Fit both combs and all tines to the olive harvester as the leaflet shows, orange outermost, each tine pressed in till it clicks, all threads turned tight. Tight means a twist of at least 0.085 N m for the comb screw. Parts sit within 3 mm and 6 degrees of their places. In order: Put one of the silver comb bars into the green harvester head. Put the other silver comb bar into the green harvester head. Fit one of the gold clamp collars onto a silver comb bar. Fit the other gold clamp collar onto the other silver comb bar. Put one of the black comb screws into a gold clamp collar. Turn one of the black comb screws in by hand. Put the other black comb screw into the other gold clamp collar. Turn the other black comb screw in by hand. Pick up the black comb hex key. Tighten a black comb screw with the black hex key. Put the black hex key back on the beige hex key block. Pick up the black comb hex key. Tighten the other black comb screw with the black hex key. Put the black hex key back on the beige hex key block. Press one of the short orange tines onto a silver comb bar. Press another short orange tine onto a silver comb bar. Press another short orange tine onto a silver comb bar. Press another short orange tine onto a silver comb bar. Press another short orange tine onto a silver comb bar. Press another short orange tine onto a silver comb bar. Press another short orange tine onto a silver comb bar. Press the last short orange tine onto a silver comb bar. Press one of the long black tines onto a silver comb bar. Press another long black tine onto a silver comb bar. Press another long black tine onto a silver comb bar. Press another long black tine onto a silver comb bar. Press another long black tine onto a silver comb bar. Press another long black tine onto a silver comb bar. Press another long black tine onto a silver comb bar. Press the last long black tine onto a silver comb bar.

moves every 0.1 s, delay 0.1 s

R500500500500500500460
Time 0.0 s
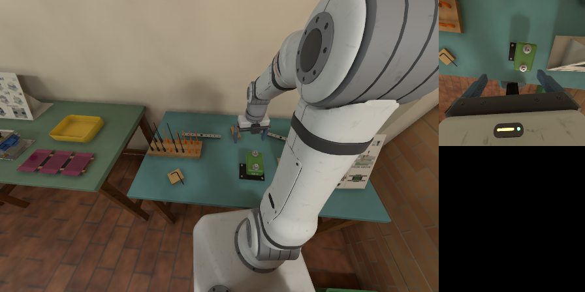C552 R531633362500600499599501512110e532515290

R494503506500496500460
R485508516500491500460
R474514529500483500500
R465519539500477500460
R459522545500473500460
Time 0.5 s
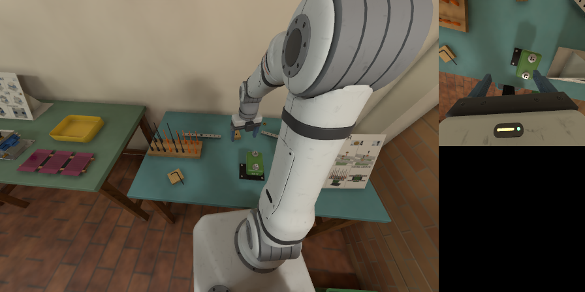C552 R522638371500600499595500532082e529518302

R456523547501472500462
R455524548501472500500
R456524548501471501500
R456524548500471501500
R456523548501471500500
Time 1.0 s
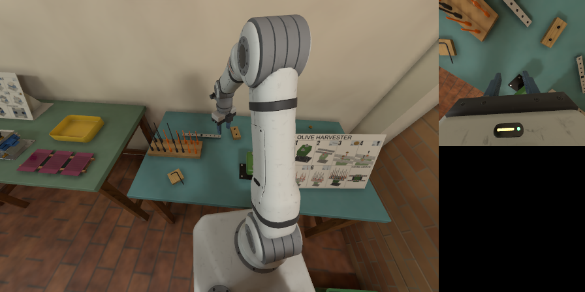C552 R501649395500600499568501573044e518532326

R456523548501472500500
R456523548501472500500
R458527547501472501500
R459532545501473501500
R465540539501477500500
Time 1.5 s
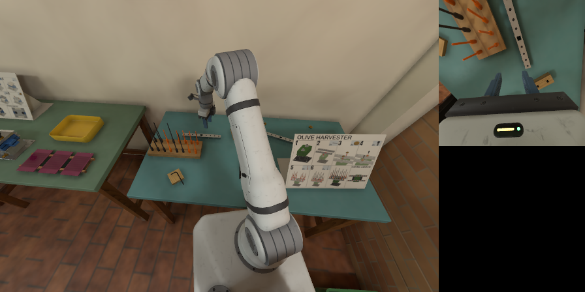C552 R479663418500600499527501596044e505553345

R471548531501481500500
R482546520501487500500
R491535511
R497520504501498501500
R500511501
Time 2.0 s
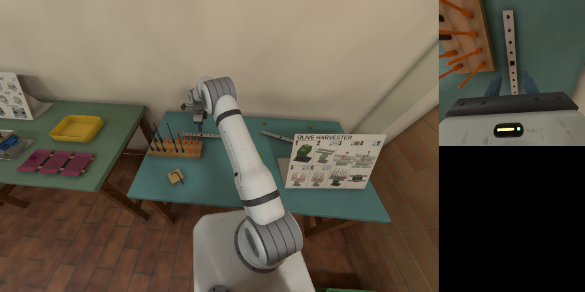C552 R470682427500600500507500600044e499573355

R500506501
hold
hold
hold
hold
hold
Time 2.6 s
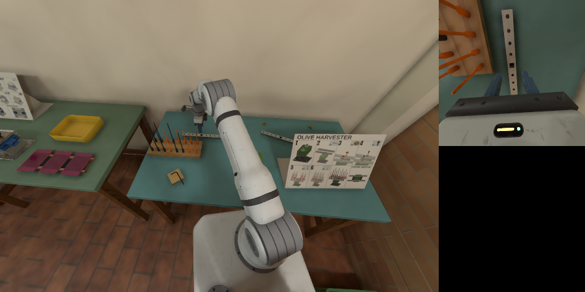C552 R470683428500600500507500600044e499574355

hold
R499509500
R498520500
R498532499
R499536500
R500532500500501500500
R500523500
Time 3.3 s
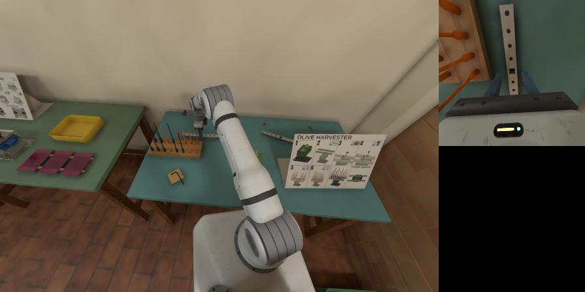C552 R470696428500600500507500600044e497583359

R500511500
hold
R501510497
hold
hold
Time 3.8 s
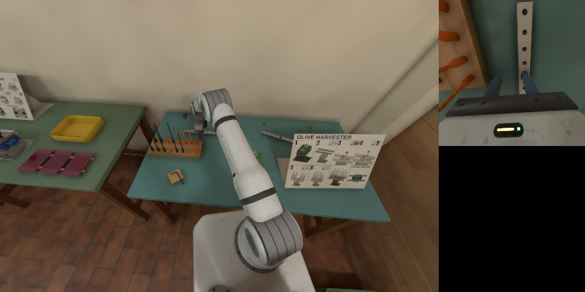C552 R469698429499600502508498600044e497583359

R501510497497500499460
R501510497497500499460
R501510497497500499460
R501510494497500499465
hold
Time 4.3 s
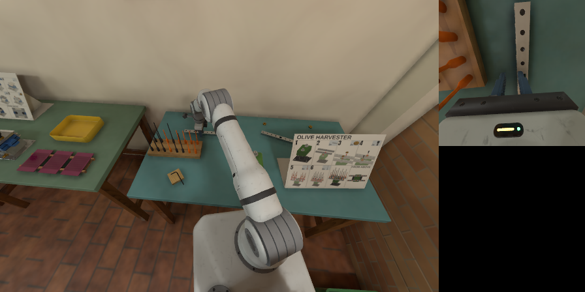C552 R469697430500600502508498600017e497584359

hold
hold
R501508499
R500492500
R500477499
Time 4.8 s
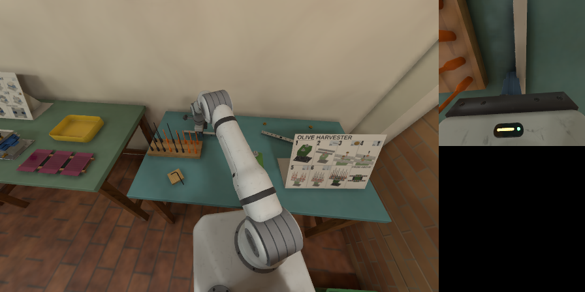C552 R470699428500600500508500600000e497585359

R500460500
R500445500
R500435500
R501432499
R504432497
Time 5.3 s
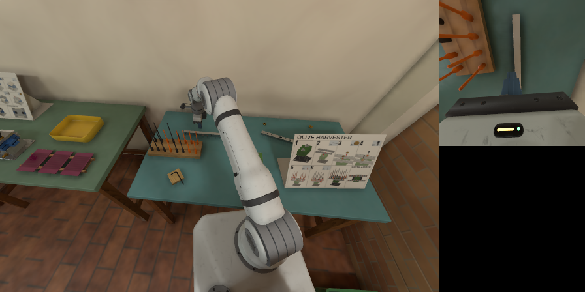C552 R470673428500600500508500600000e499568353

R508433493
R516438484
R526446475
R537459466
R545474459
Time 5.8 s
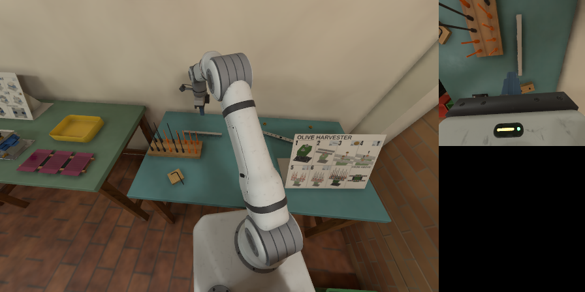C552 R480644419500600500508500600000e508546339

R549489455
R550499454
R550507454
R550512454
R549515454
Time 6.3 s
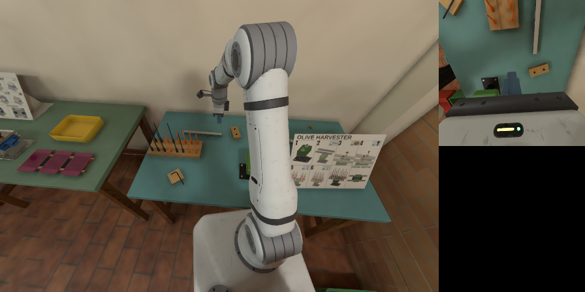C552 R504644396500600500508500600000e521530323

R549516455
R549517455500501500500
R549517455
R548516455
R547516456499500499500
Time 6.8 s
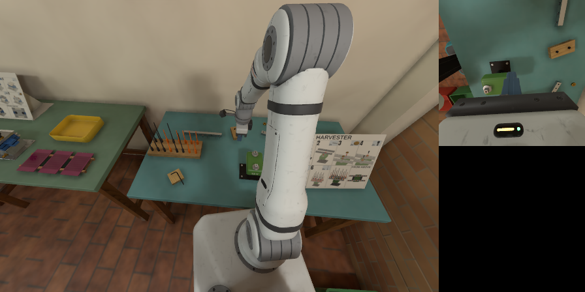C552 R529652374499600501509499600000e531523313

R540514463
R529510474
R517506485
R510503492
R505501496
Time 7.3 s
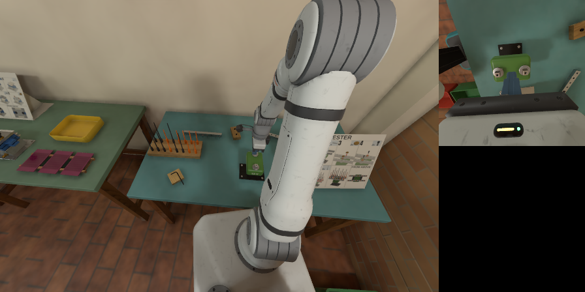C552 R542657361500600500509500600000e537521309

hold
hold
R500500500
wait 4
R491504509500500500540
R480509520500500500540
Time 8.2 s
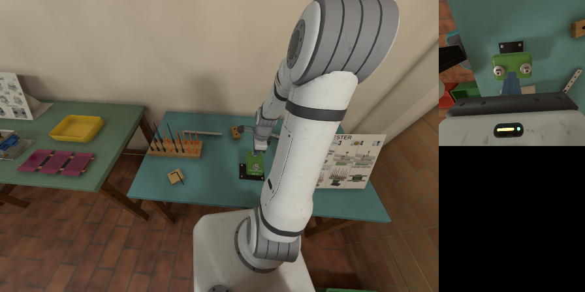C552 R542657361500600500509500600000e536522310

R468514533500500500540
R460517541500500500540
R456519545500500501538
R455520546
R455520547
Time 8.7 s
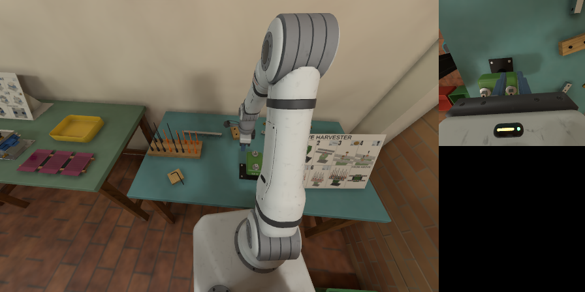C552 R525665379500600499509501600032e527532328

R455520546
R454520547
R455520547
R455519547
R455519546
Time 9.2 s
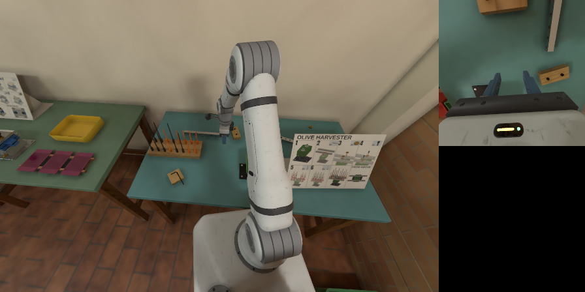C552 R502675402500600499509501600048e515549344

R455520546
R455520547
R456519546501501500500
R459518543
R468514533
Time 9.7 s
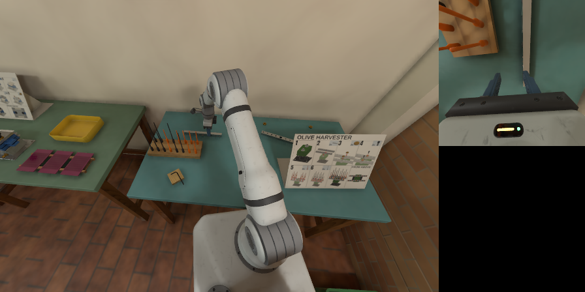C552 R480685425501600499510501600048e502572356

R479509522
R489504512
R495502506
R498501503
hold
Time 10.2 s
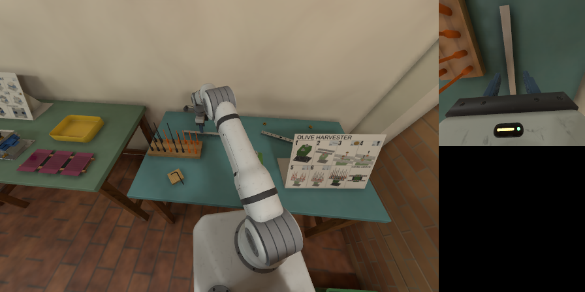C552 R472688433500600500510500599048e499582359

hold
hold
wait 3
R501510502
R501520504
R501526504
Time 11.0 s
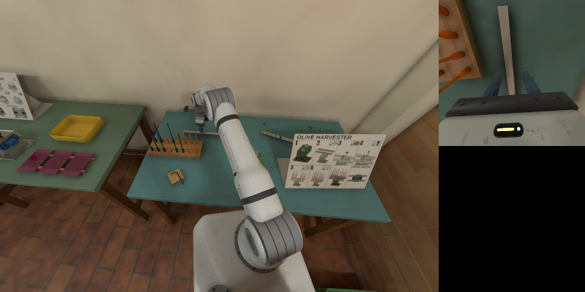C552 R472692434500600500510500599048e499585360

R500521503
R500512502
R500504504
R501498505
R501496505
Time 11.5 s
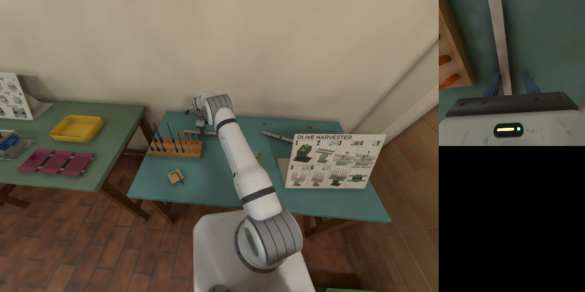C552 R472698436500600500510500599048e499591361

R501495506
R501495507
R501496507
R501496507
R501498507
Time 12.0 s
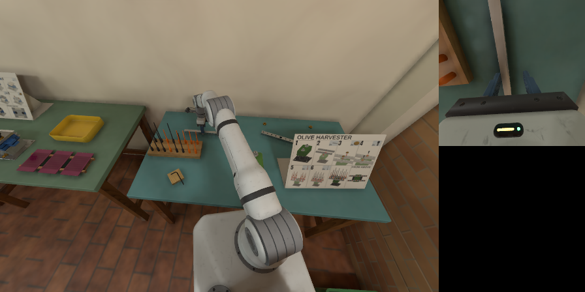C552 R472696440500600500510500599048e500593362

R500499507
R500500505
R500498503
hold
hold
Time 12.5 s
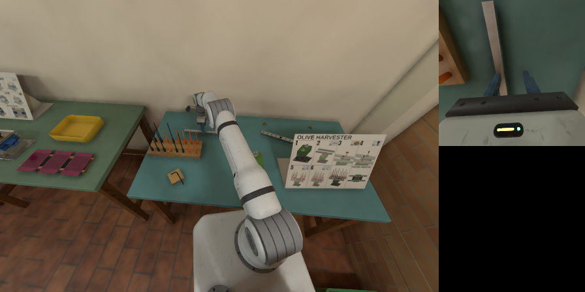C552 R473695442500600500510500599048e500596363

hold
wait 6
R499499491
R498499482
R498504481
R499511487
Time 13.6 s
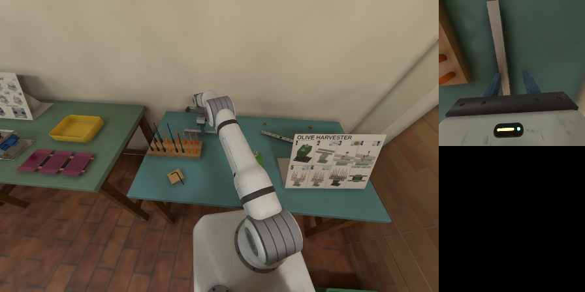C552 R472695437500600500510500599048e499590361

R500512495
R500505498
hold
hold
hold
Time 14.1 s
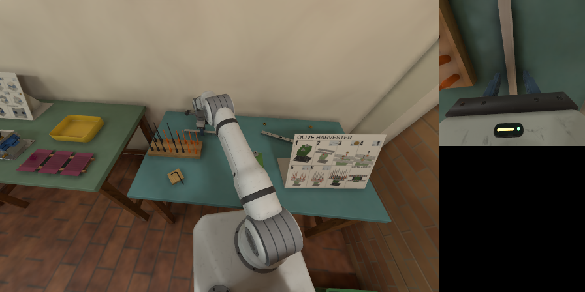C552 R472698435500600500510500599048e499590361

R500500500500499500460
R500499500500499500460
R500500500500500500460
R500500500500500500460
R500500500500500500467
hold
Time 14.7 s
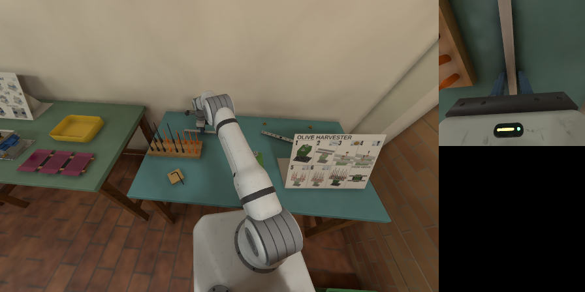C552 R472698435500600500509500600019e499590361

hold
hold
R500492500
R500479500
R500462500
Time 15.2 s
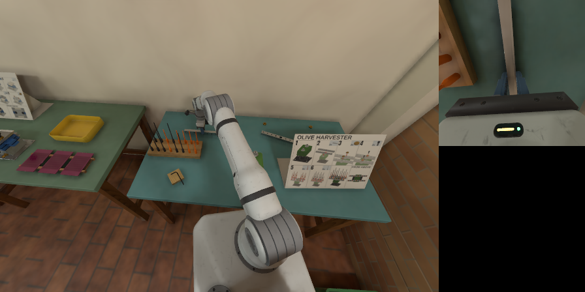C552 R472695435500600500509500600018e499588361

R500449500
R501443499
R502441498
R504442495498499499500
R506443491497498499500
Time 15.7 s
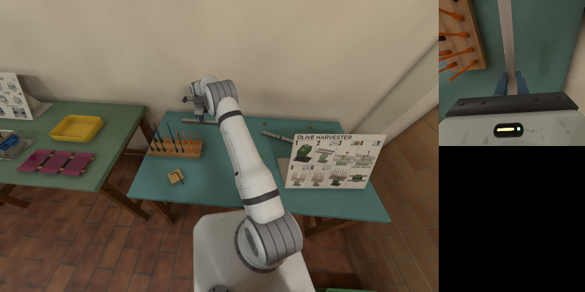C552 R473669434500600499509501600018e501572355

R510445486494497498500
R515448479492495497500
R521454471489493495500
R526461464486491495500
R530470457482489495500
